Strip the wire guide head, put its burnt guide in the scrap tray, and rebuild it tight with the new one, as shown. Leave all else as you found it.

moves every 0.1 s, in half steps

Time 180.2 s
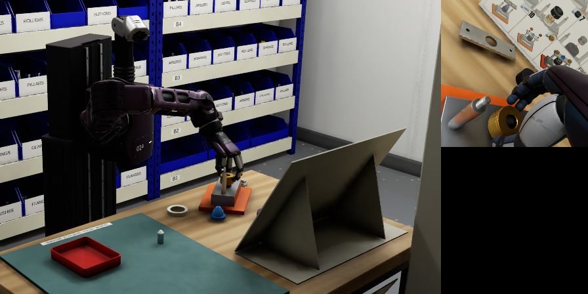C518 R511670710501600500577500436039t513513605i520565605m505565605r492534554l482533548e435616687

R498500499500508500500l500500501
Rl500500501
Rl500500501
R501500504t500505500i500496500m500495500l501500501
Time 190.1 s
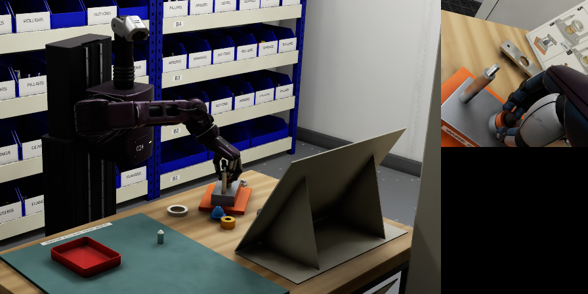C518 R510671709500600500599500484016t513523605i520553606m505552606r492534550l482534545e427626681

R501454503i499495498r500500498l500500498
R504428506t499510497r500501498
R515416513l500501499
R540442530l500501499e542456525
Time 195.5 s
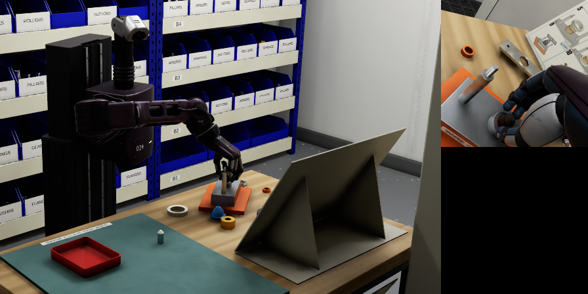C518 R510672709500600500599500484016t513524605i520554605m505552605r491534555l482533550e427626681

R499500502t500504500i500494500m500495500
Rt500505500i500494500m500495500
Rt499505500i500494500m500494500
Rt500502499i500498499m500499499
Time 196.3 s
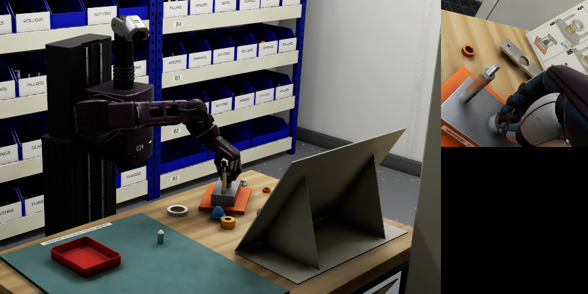C518 R510672709500600500599500484007t513529604i520548606m505548605r491534553l482533548e427626681

Rr500500498l501500498
Rr500500498
R501494503r500500498l500500498
R501470503
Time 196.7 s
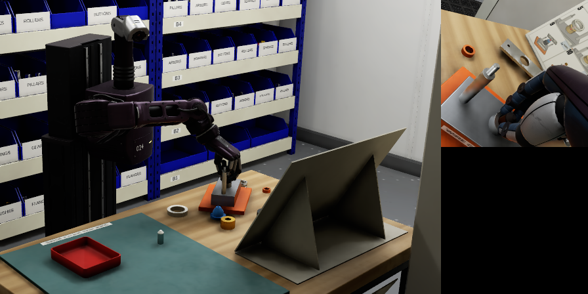C518 R510672709500600500599500484007t513529604i521548606m505548605r492534551l483533546e427626681

R499442502r500500498l500500498e493476508
R492418493e484470509
R482408479e474476508
R460434451r500501498l500501499
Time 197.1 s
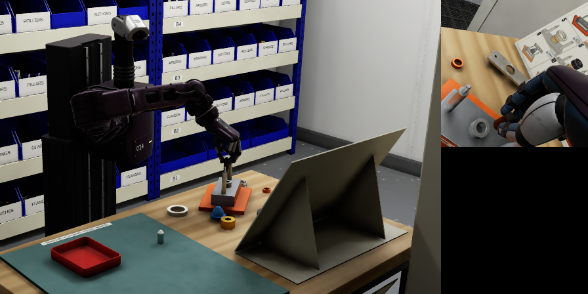C518 R509657707500600500599500484007t513529604i521548606m505548605r492534549l482533544e424621683

R441470425
R430500411
R429514409
R430520411
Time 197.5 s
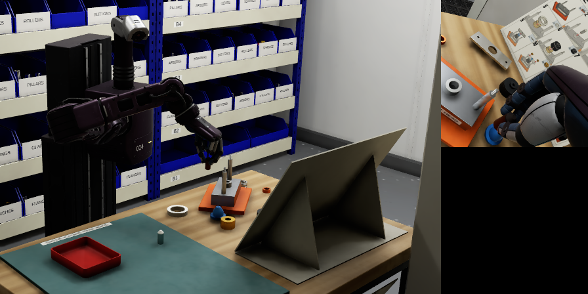C518 R496654689501600501599499484007t513529604i521548606m505548605r492535548l482534544e410631680

R432522412
R432522412499502502500
R432520412499506502500
R447516432499508502500
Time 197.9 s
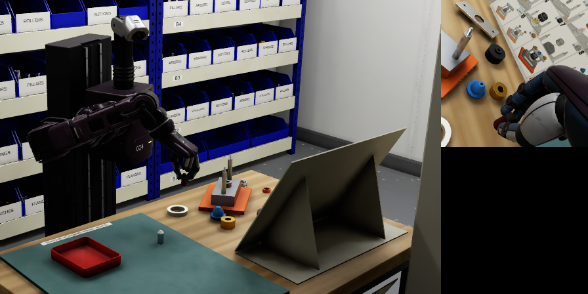C518 R481659670501600501598500482007t513529604i521548606m505548605r492535548l482534544e399643680

R461512451499512502500
R470508463497514501500
R472508463498514499500
R472508463500512500500
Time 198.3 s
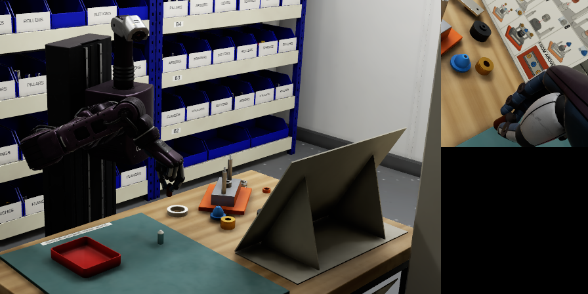C518 R474661661501600500596500474007t513529604i521548606m505548605r492535548l482534544e394648681

R470508463499512502500
R470506463499514502500e488510504
R472508463500514500500
R470508463500514500500
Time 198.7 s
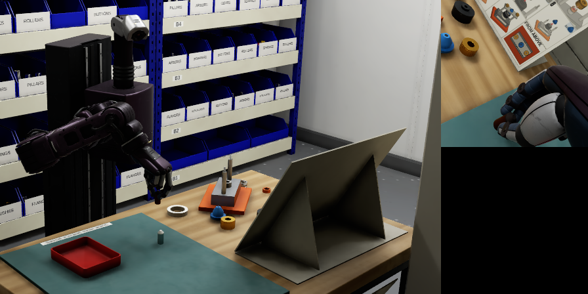C518 R468663652500600501594500465007t513529604i520548606m505548605r492535548l482534544e392650682

R458512448497518501500
R444516429497524501500
R434518415500528500500
R431520410500530500500
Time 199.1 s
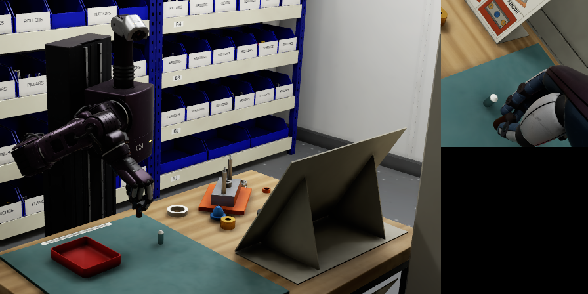C518 R457666638500600501587500450007t513529604i521548606m505548605r492535548l482534544e389653683

R431520410497532501500
R430520411497532501500
R435518417497530501500
R441516423498530499500
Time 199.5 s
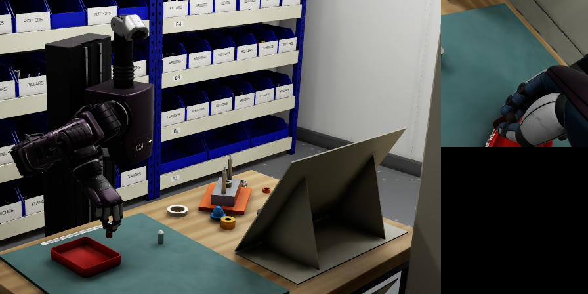C518 R443671619500600501574500433007t513529604i521548606m505548605r492535548l482534544e389653683

R452512435497530501500
R462510449499532502500
R477504469497522501500
R492500487497510501500
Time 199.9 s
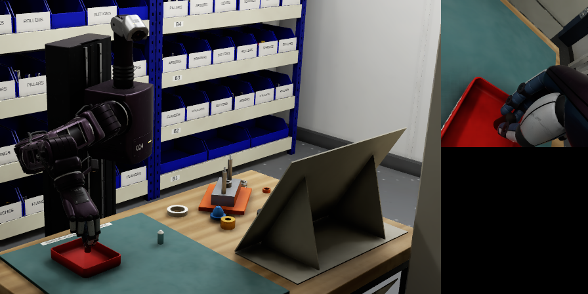C518 R435673608500600501559501419007t513529604i521548606m505548605r492535548l482534544e391651682

hold
hold
hold
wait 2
R503498503
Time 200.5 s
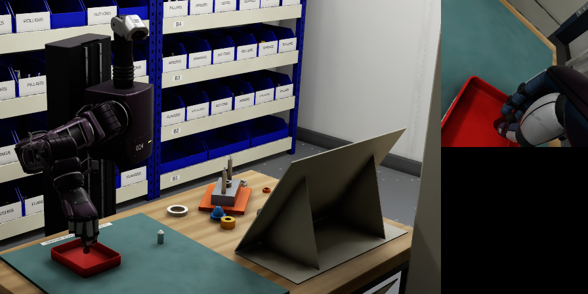C518 R434673607500600500558500419007t513529604i520548606m505548605r492535548l482534544e391650682

hold
hold
R501516511
R499532516
